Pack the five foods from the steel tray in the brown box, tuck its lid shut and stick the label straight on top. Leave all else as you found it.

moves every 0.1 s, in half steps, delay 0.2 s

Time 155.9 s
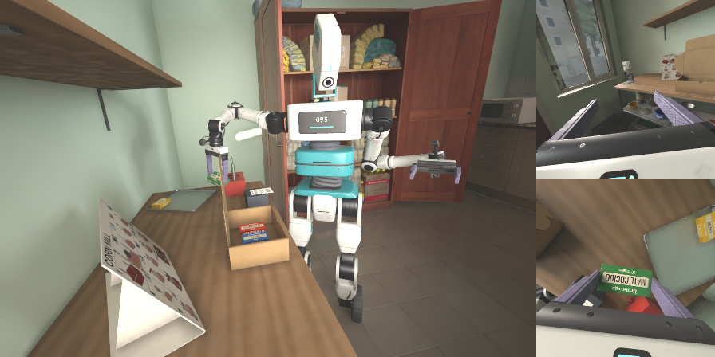C518 R430593540491599505427490568113e452511609 L649579461441507419419503559128e634587565

R611492427499462482500e444542422
R604490422495462485500e445548410
R600492416493460486500
R590492405486460488500
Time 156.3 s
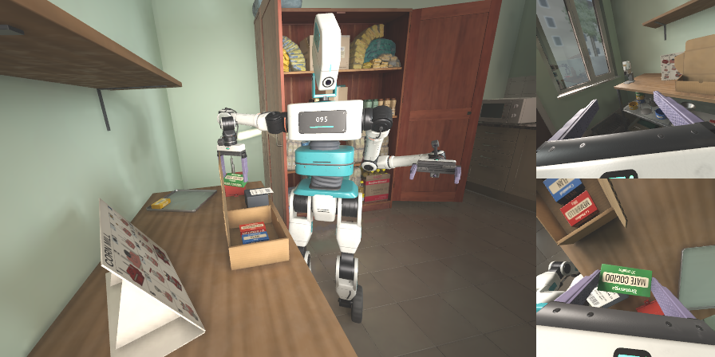C518 R454590525501600505410498544113e440519595 L649579460441507419419503559128e634587565

R576496397480460491500
R552500392471462497500
R528504386465466501500
R506514388462470503500
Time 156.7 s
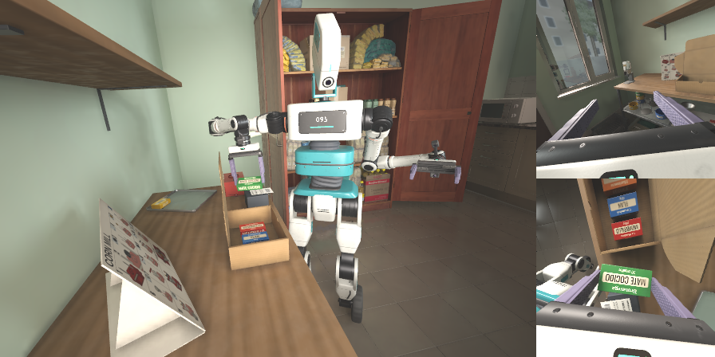C518 R476589501508600495401509510113e431530570 L649579460441507419419503559128e634587565

R492526395460476507500
R487540417466482508500
R490552442475486507500
R493564465483492504500
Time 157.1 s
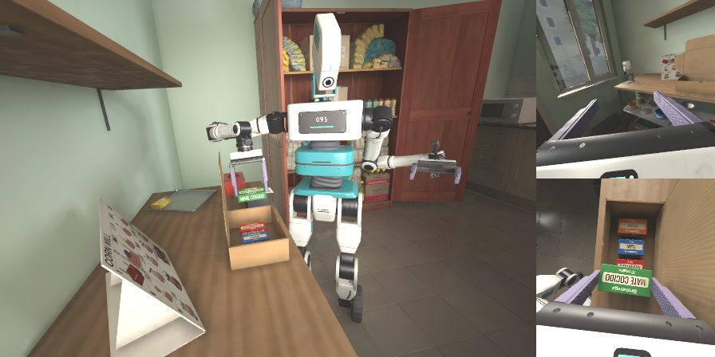C518 R477593477508595470401504487113e430536560 L649579460441507419419503559128e634587565

R494570482490498502500
R493574495
R496572500
R497562501
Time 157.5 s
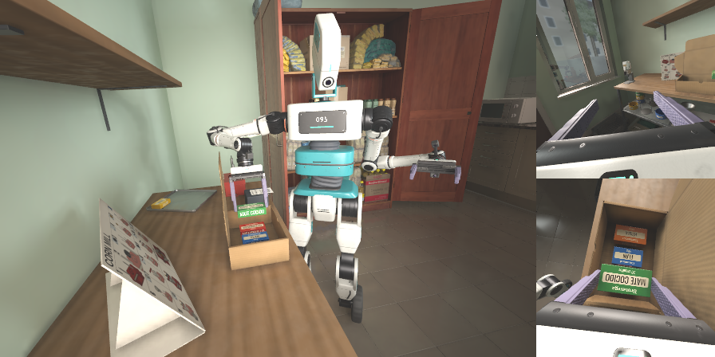C518 R476607470508592461402500481113e431540560 L649579461441507419419503559128e634587565

R499546502500500500513
R499526502
hold
hold
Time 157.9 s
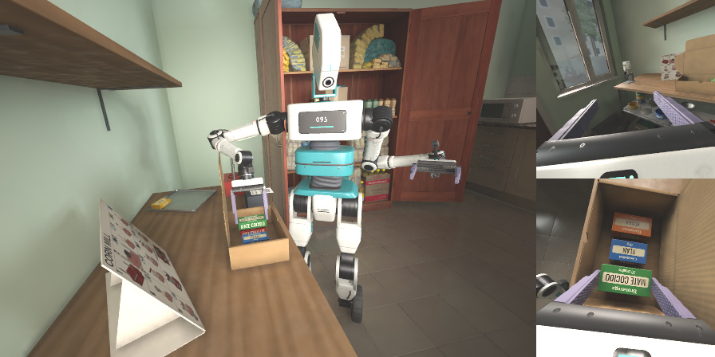C518 R476620470508592461402500481113e432545560 L649579460441507419419503559128e634587565

hold
hold
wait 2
R498472504
R500440506
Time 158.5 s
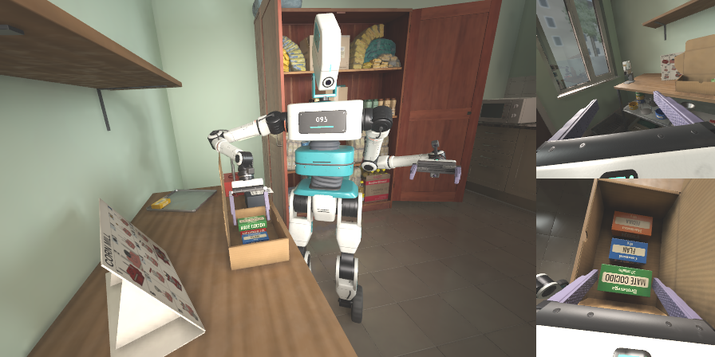C518 R476620470508592461402500481126e432545560 L649579460441507419419503559128e634587565

R502422516503502497500
R504418526507504494500
R511432550514512486500
R521452574525520478500
